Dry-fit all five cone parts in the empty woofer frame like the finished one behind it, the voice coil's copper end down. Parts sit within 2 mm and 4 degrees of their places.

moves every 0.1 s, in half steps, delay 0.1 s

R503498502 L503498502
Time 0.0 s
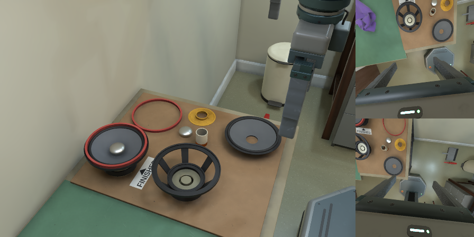C542 R566601471500600500543500590128e616549538 L550603366500600500543500590128e596544295

B500499495
B501496483
R503498502 B502492466
B502489451
L503496506 B502486439
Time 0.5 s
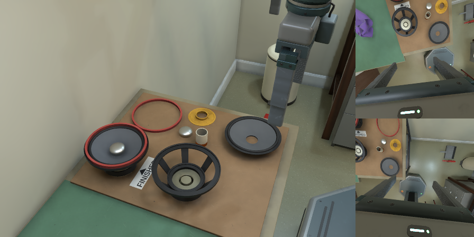C542 R570601480500600500548499587128e622549543 L547603376500600500548500587128e590544301

B503484431
B503484429
B503485431
B502486438
B502489450
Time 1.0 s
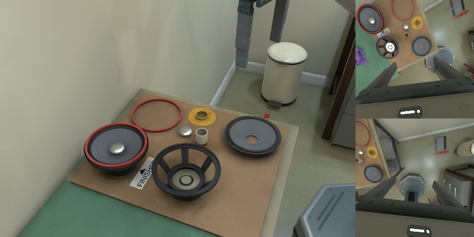C542 R592601518500600500570500572128e661549565 L543603424500600500570500572128e563545341

B501492465
B501496482
hold
hold
hold
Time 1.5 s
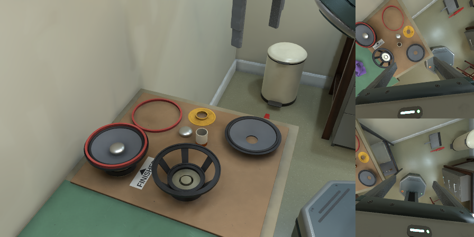C542 R599601526500600500574500567128e671549569 L544603435500600500574500567128e559545352

hold
hold
hold
hold
hold
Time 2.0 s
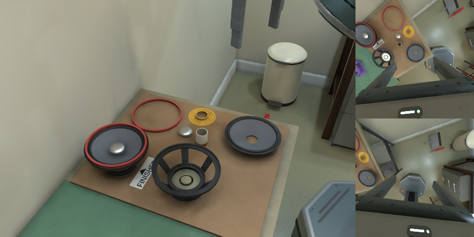C542 R599601526500600500574500567128e671549569 L544603435500600500574500567128e559545352

hold
hold
hold
L497512498500498500489
L487530495500496500464
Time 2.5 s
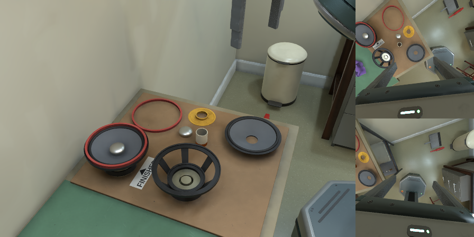C542 R599601526500600500574500567128e671549569 L544603435500600500574500567125e559545351

L471562490500492500500
L458588489500488500475
L448608486500482500500
L444618485500478500489
L442620484501476503500
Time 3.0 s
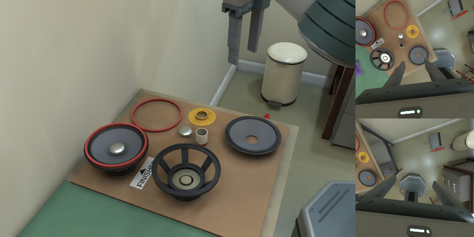C542 R599601526500600500574500567128e671549569 L535621433501600500568499574056e554555350

L442622484501474503500
L445622484501474503500
L445622484499474502500
L445620484499476502500
L446618485499476502500
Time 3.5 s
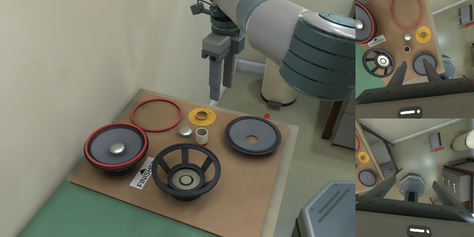C542 R599601526500600500574500567128e671549569 L525643430501600500555500584056e550565349

L452610488501480503500
L459596487501484503500
L469576489501488503500
L481556493502492501500
L490534497
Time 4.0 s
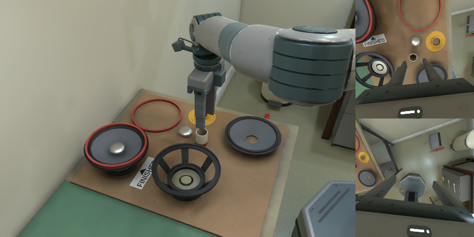C542 R599601526500600500574500567128e671549569 L515665427500600500544500590056e546571353

L497518498
L500506500
hold
hold
hold
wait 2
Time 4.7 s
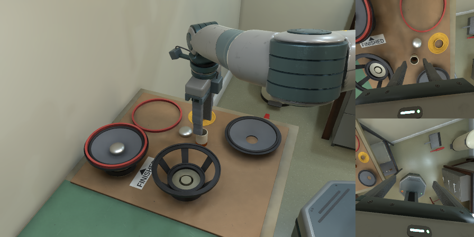C542 R599601526500600500574500567128e671549569 L514667427500600500543500590056e546572353

hold
L505494499
hold
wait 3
L501512498499498502500
L501528498
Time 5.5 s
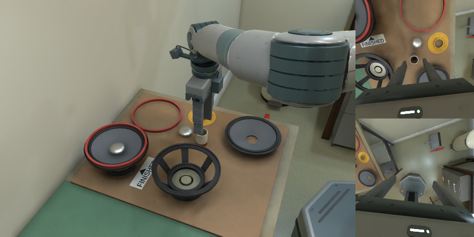C542 R599601526500600500574500567128e671549569 L515667427500600500543500590056e546572353

L502540497
L501544498500500500488
L501536498
L501526498
hold
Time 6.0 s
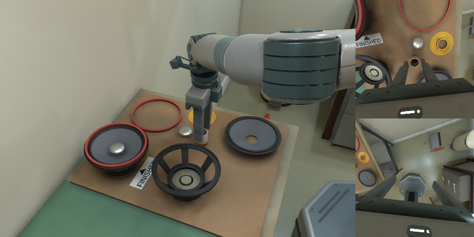C542 R599601526500600500574500567128e671549569 L514675427500600500543500591044e544573355

L503504499
hold
L503498499500500500487
L503498499
L503498499500500500497
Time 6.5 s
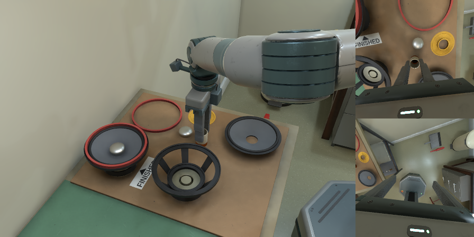C542 R599601526500600500574500567128e671549569 L514676427500600500543500591033e544573356

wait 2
L503478499500498500500
L503456499
L502422497500492500500e514498476
L501396487500488500500e521502464
L493390461500482500500e527560439
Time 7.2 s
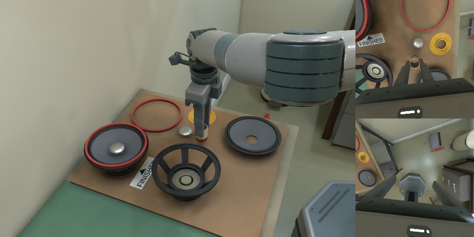C542 R599601526500600500574500567128e671549569 L514669427500600500540500591033e545573354

L484402433500478500500e531618428
L475428404500474500500e534674427
L471452383498474499500e539684446
L468474370498472499500e542662460
L469490363496472500500e544614465
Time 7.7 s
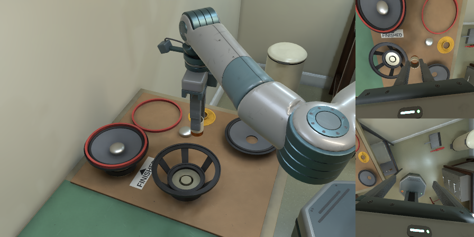C542 R599601525500600500574500567128e671549569 L509653412500600501526499597033e552597340

L473508373496474500500e545570464
L475520388496478500500e539534465
L482528417497484501500e533508468
L487532444497490501500e524496475
L493526468497494501500e515492483
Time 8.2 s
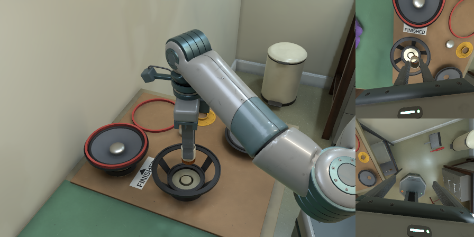C542 R599601526500600500574500567128e671549569 L504655390500600501511499599033e561614333

L497516485e508494491
L501508494
hold
hold
hold
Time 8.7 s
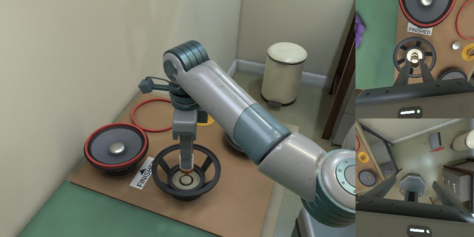C542 R599601526500600500574500567128e671549569 L503659387500600500509500600033e563614331

hold
L503510499
L501524498
L501536498
L501540498
L503538499
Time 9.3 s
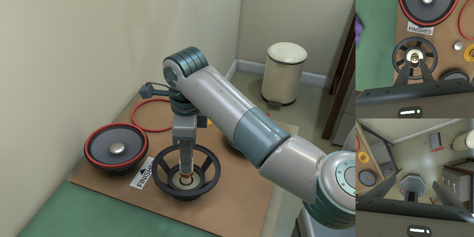C542 R599601526500600500574500567128e671549569 L503663387500600500509500600033e563614331

L503534499
L503528499
L503522499
L503518499
L502516501
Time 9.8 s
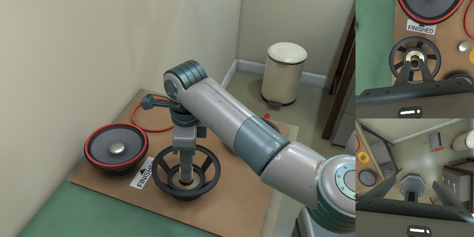C542 R599601526500600500574500567128e671549569 L502669387500600500509500600033e564616330

L503516499
L503512499
hold
hold
hold
L503502499500500500515
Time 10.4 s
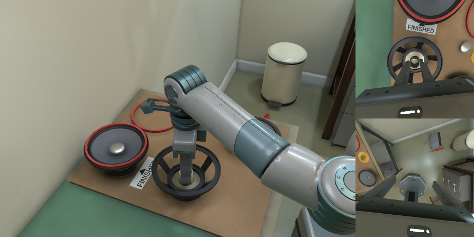C542 R599601526500600500574500567128e671549569 L502672387500600500509500600033e565617330

hold
hold
hold
L504492500
L504480500
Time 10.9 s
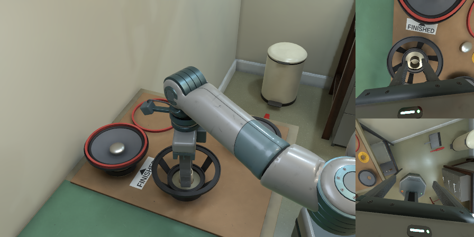C542 R599601526500600500574500567128e671549569 L502673387500600500509500600048e565617330

L504462500500498500503
L503436502
L504420509500498500504
L508424530500496500500
L513440556500496500505
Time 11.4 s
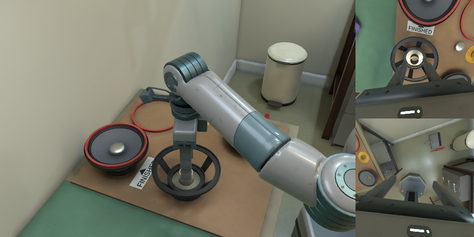C542 R599601526500600500574500567128e671549569 L503663388500600500508500600055e564615331

L518468587500494500500
L523488611500494500500
L526506625500492500500
L530518631500490500500
L528526633502490501500
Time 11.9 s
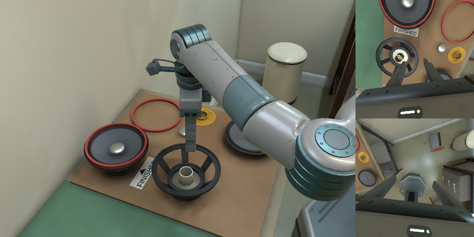C542 R599601526500600500574500567128e671549569 L506659407500600499504501600060e555603337

L528530633503490499503e439382592
L530532631503490499500e440394606
L530536631503490499500e442410619
L528536633503490499500e446424624
L528540630503492499500e450430636
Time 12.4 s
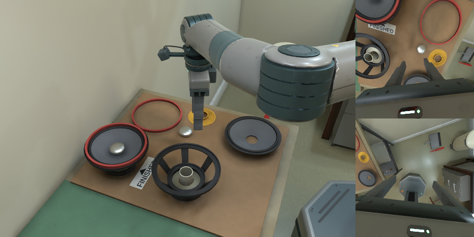C542 R599601526500600500574500567128e671549569 L511665433500600499497501600063e544580354

L526540617503492499500e460438632
L523538602503494502500e468452621
L518534576e479464599
L513528552e487472578
L508520530502498501500e492482553
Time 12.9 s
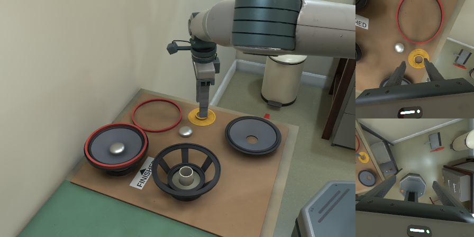C542 R599601526500600500574500567128e671549569 L515673454500600499492501600063e536567379

Le495492532
L503504506
hold
hold
hold
hold
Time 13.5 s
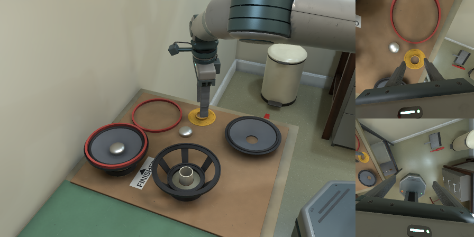C542 R599601526500600500574500567128e671549569 L516675457500600500491500600063e535565385

L503510499
L502524501
L502536501e493504528
L502538501500500500487e494496538
L502530501e495494532
L503522499e496500523
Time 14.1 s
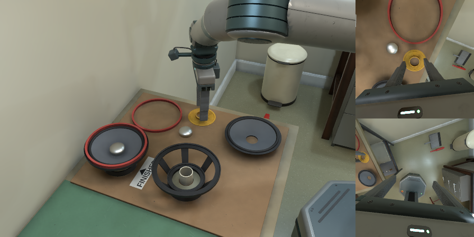C542 R599601526500600500574500567128e671549569 L516680457500600500491500600050e534565388

Le497504512
L503504499
hold
L503498499500500500487
hold
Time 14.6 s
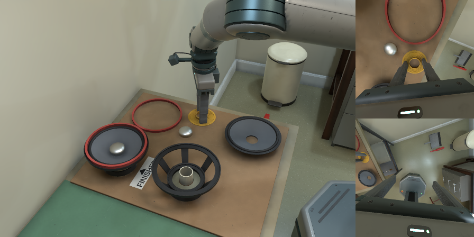C542 R599601526500600500574500567128e671549569 L516683457500600500491500600050e534565390

hold
hold
L503496499500500500497
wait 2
L501480498
L501460494
L497438473501500498500
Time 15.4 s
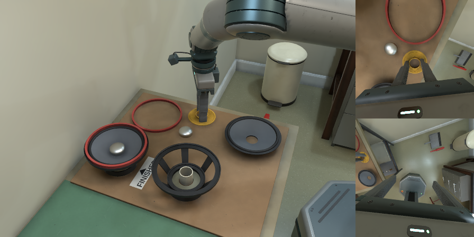C542 R599601526500600500574500567128e671549569 L515682457500600500491500600040e534565390

L493424445
L486420413500500496500
L482424389500500496500
L479434374500500493500
L479444367500500493500
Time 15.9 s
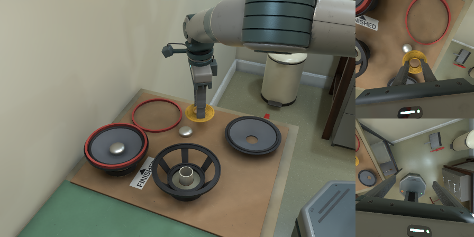C542 R599601526500600500574500567128e671549569 L513668443502600501491499600040e539563373

L478452364498500492500
L478458364498500492500
L478464368e545630396
Re496504500 L479470374499502495500e539670418
L480478377499502495500e534684446
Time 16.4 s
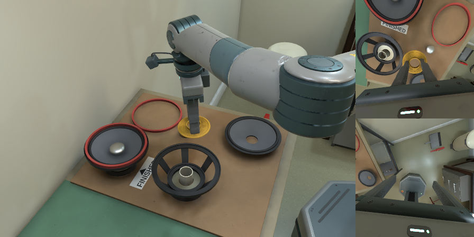C542 R599601526500600500574500567128e671549569 L507659416507600502491499600040e549580346

L479486367497500494500e539660461
L480502368497498494500e536608470
L486518385497498494500e531556474
L492530412e527520474
L493532440e518504481
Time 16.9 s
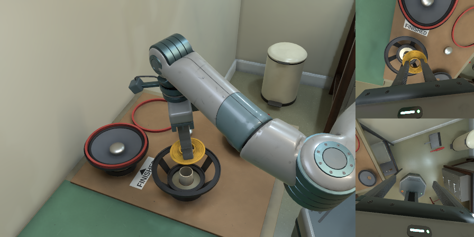C542 R599601526500600500574500567128e671549569 L503659394511599502492499600040e556611337

L497528466
L498520483
hold
L502504497
hold
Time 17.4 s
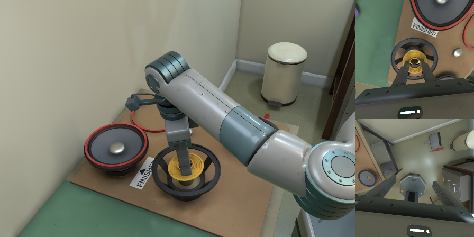C542 R599601526500600500574500567128e671549569 L502664388512599501491500600040e559612334

hold
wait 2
L503508499498500499500
L503516499
L504522498
L503522499
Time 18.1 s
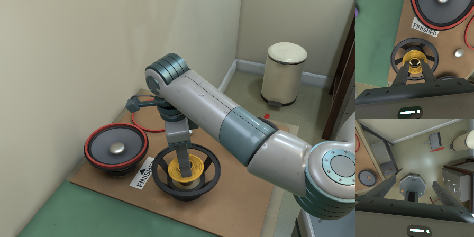C542 R599601526500600500574500567128e671549569 L502665387512599500491501600040e559612334

L503518499500500504500
L504516500501500510500
L504516500500500516500
L504518500499500518500
L504518500500500516500
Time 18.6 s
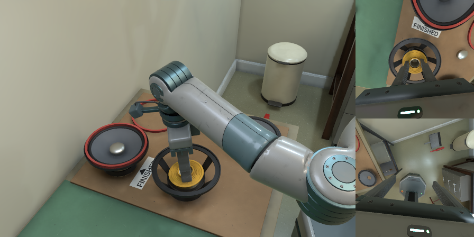C542 R599601526500600500574500567128e671549569 L502670387508600500491500600040e561616333

L504518500500500512500
L503516499
L503514499
L503510499499500502500
hold
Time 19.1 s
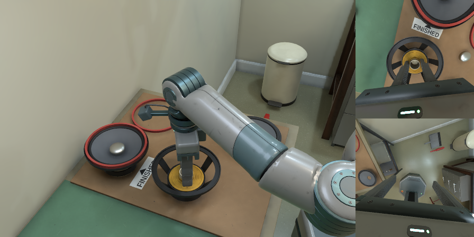C542 R599601526500600500574500567128e671549569 L502674387501600500491500600040e565621331

hold
hold
hold
L502498501
L502500501
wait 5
L501498498
L501500498
hold
hold
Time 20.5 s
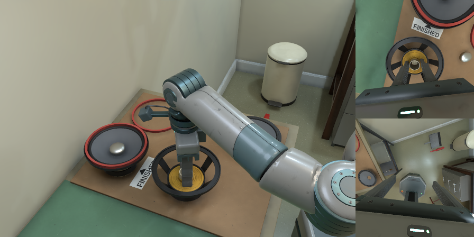C542 R599601526500600500574500567128e671549569 L502674387500600500491500600040e564620331

hold
hold
L500500500500500500514
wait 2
L503500499
L503490499
L503472499
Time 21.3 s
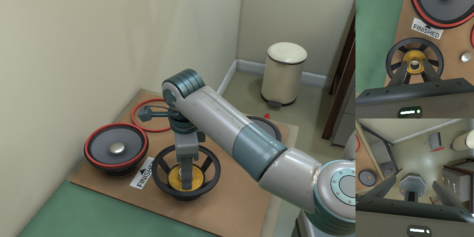C542 R599601526500600500574500567128e671549569 L502674387501600500492500600054e564620332

L503446499498498499497
L504418500497492501500
L514410515494486499492e473444510
L530420539492480498500e469436514
L547444570491474495493e463424520
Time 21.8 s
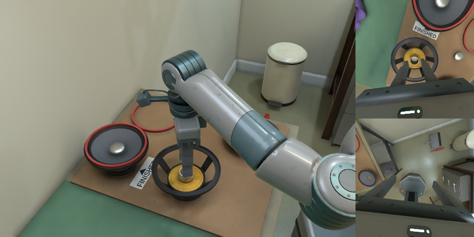C542 R599601526500600500574500567128e671549569 L502663388501600498487502599043e562617332

L562472595490468494500
L574492611488462493496
L582508618485458494500
L585518620485456494500
L588524619486454492500e436362597
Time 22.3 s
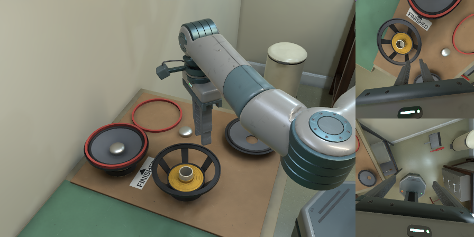C542 R599601526500600500574500567128e671549569 L515659408505599490464511593032e553599339

L586530618486454492500e436370620
L585532620489456491500e440392634
L578534616490462494500e445414641
L573534605492466493500
L560534587494474494500
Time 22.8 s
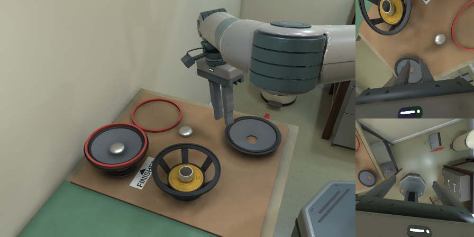C542 R599601526500600500574500567128e671549569 L532665433515597482438523575032e539571367

L546532564498480496500
L531526542499488497500
L519516523
L510508511500496500500e495490525
hold
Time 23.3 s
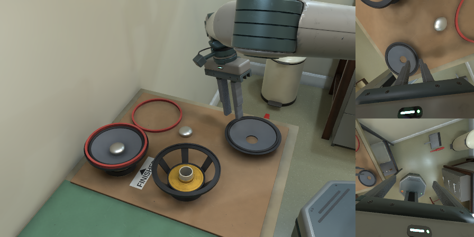C542 R599601526500600500574500567128e671549569 L538670442518597481432526569032e536568378

hold
hold
hold
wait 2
L503510499
L503520499
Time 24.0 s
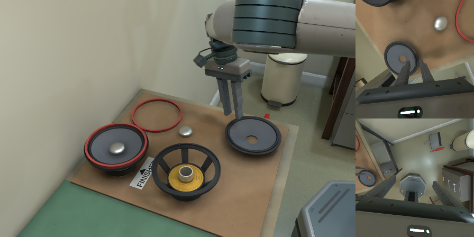C542 R599601526500600500574500567128e671549569 L538671442518597481432526568032e536567379

L503530499
L502532501500500500493e494502522
L503528499e495500520
L502520501e496500519
Le497502510
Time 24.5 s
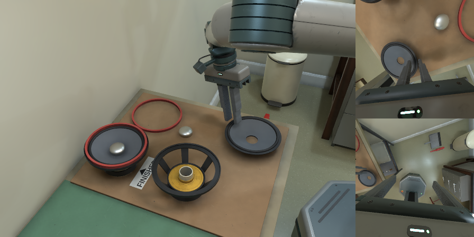C542 R599601526500600500574500567128e671549569 L538676442518597481432526568025e535567382

hold
hold
L503498499500500500486
hold
hold
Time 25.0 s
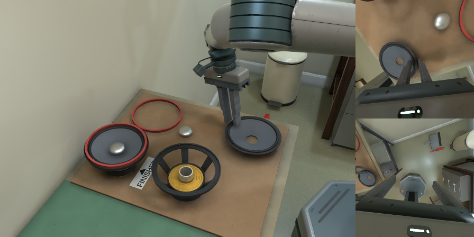C542 R599601526500600500574500567128e671549569 L538678442518597481432526568019e535568383

hold
hold
L503498499500500500496
L503498499500500500505
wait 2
L501480498
L499460497502502501500
L489430487503508502500
L476412474503516502500
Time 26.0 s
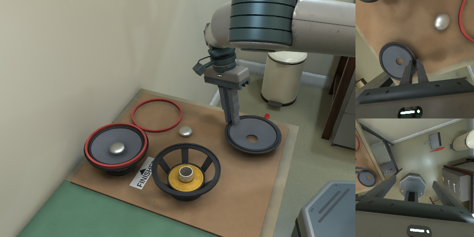C542 R599601526500600500574500567128e671549569 L538675442518597482432526569014e536566380

L456406456503522502500
L439414438503528502500
L423426422502532504500
L411440410504534505500
L405450405504536505500e526544420
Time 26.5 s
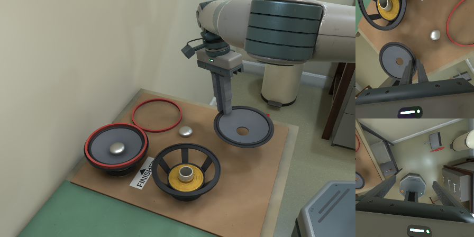C542 R599601526500600500574500567128e671549569 L527658432514598483444522580014e542567363

L402458403504536505500e525552426
L403468401504536505500
L404478404504534505500
L415494413501528505500
L429508428500524504500
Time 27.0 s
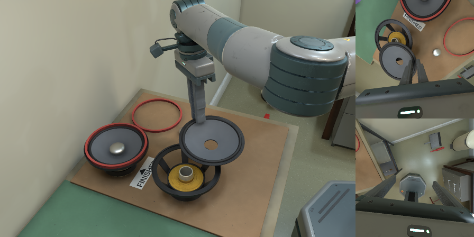C542 R599601526500600500574500567128e671549569 L509651415508599485463517591014e546576351

L450518447500516504500
L468522467501512503500
L485518482
L495512492
L500506496499502502500
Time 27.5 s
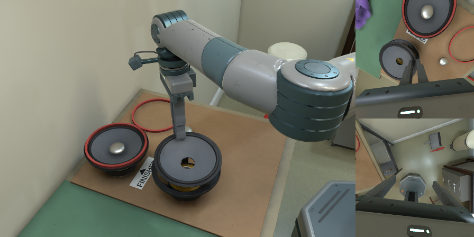C542 R599601526500600500574500567128e671549569 L498655404504599485474515595014e548582347

hold
hold
hold
hold
L503508499
L502518497
